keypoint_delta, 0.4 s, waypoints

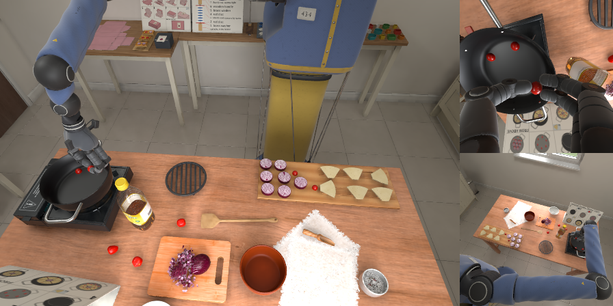R -506 748 567, -7 99 -14, 92 1 -39, 13, tips 0 -20 159, 15 14 159, -15 18 161. Base. Camera 970, -2 77 64, 100 3 0

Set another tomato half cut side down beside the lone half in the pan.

R387511441507498489483498500t500503499i500500500m500496498 B500500500
